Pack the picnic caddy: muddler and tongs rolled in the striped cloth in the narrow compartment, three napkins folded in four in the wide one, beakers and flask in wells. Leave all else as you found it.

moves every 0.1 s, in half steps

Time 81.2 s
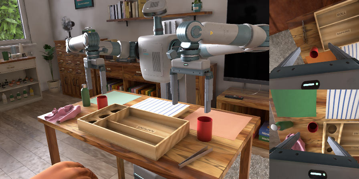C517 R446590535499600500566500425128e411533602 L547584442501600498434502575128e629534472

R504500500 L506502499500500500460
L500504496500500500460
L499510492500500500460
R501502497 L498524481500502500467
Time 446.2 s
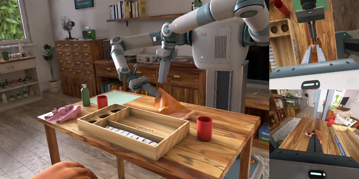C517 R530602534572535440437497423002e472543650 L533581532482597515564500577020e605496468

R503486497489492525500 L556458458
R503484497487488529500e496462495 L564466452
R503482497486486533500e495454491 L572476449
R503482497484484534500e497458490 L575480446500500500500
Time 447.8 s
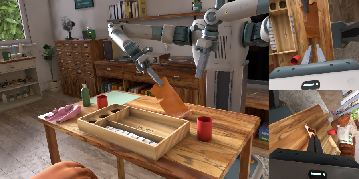C517 R532585530555569454497447416002e470517640 L572571501483597515564500577020e655493449

R510462484497474534500 L544510471497500497500
R510462484497474534500 L544510471497500497500
R510460487496474532500 L544510471497500497500
R510460487497474531500 L542510473
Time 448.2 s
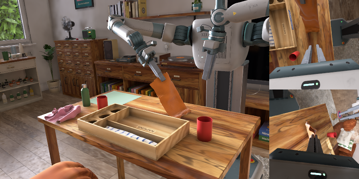C517 R533578528548578460519446418002e472506632 L579572497484598514564500577020e662495447

R510460487499472530500 L544510471497500497500
R511462485500472531500 L544510471e547500500
R510462484501470530500 L542510473497500497500
R510460484501470530500 L541508474
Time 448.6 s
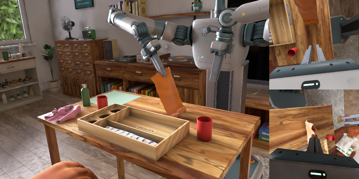C517 R535572525539586467541452423002e474497624 L586573492485598513564500577020e670497447

R507454481501472530500e531432443 L539510475497500497500
R505448475503472532500e537426441 L536512475
R499436464506476532500e546418433 L532516479
R493428457508478535500 L524518482
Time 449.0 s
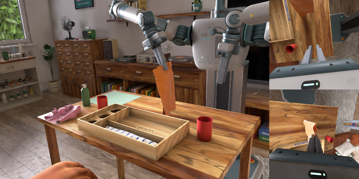C517 R535563520528593475560462429002e479486614 L591575488487598512564500577020e677499446

R489420449509480536500 L520520486
R488418448509482536500 L518520488
R489424452510484534500 L515520490
R491432458507486528500e560438440 L514518491
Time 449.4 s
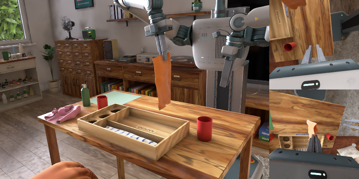C517 R533549512512598482573480435002e488474602 L594578485487598512564500577020e681501446

R493452470507490521500
R495470481503494513500 L506508498
hold
R497496500
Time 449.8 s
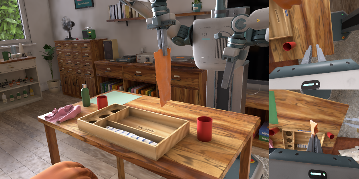C517 R532544508505599485577487437002e494469596 L595579485487598512564500577020e682503446

hold
hold
hold
hold
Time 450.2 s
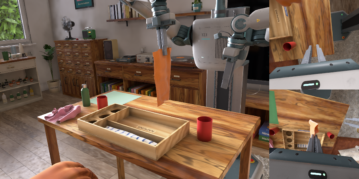C517 R532544508505599485577487437002e494468596 L595579485487598512564500577020e682503446

hold
R498502504 L498502504
hold
R498504504
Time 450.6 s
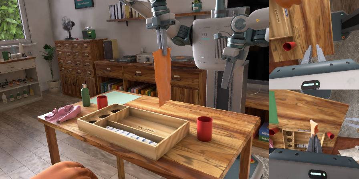C517 R532544508505599485576486437002e494468596 L595579485487598512564500577020e682503446

hold
hold
hold
hold
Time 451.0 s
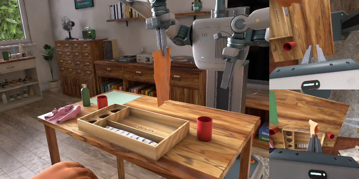C517 R532544509505599485576486437002e494469596 L595579485487598512564500577020e682503446

hold
hold
hold
hold
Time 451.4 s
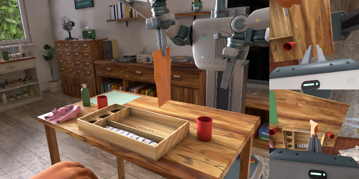C517 R532544509505599485576486437002e494469596 L595579485487598512564500577020e682503446

R497500500
R493500495
R483502486 L498500501
R473502473501500502500
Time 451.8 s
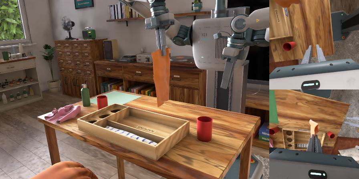C517 R530544507505599485576487437002e494469595 L595579485487598512564500577020e682503446

R458504459501500504500
R449504448e508508462
R443504443501500504500e510510458 L501502502
R443502441501500504500e511512454
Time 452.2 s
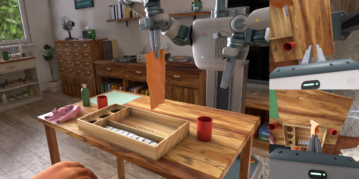C517 R522545498503599486577488437002e494471590 L594579485487598512564500577020e681502446

R440502440e512516451
R440502440499500506500
R442506442
R447508445499500506500
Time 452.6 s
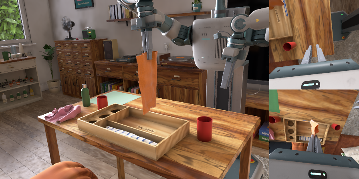C517 R512545488502599487577490437002e495475582 L595579485487598512564500577020e682503446

R460516452501502504500
R475526461501502504500
R491538471504500505500
R502546477
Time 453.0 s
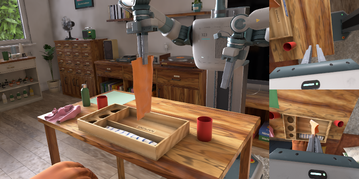C517 R508549482499599488577493436002e497479575 L595579485487598512564500577020e682503446

R512550483504500502500e516514463
R517552483503502503500
R523552481503502503500
R531552477504500505500
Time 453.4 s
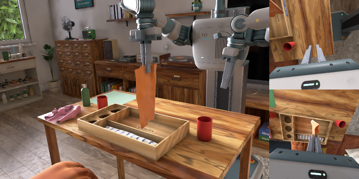C517 R511558478498600490577495436002e499482569 L595579485487598512564500577020e682503446

R535550473505500503500
R540548470505500503500
R541546468504500502500
R541548468504500502500
